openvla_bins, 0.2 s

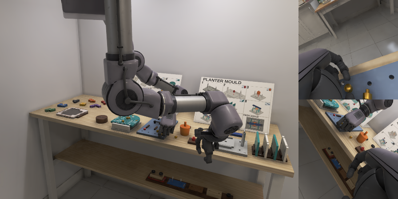R 201 216 787, -4 95 30, -6 -30 95, 20, tips 15 22 108, 23 71 110, 5 43 74, -11 40 66, -27 38 59. L 66 193 1122, -17 92 35, 18 -32 93, 13, tips 16 -27 108, 23 -66 108, 5 -44 75, -11 -40 66, -27 -38 59. Base. Camera 511, 2 -96 -28

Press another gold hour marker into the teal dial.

128 128 128 128 128 128 54 128 128 128 128 128 128 128 128 128 128 128 128 128 128 128 128 128 128 128 128 128 18 128 126 128 128 131 128 128 128 128 128 128 128 128 128 128 128 128 128
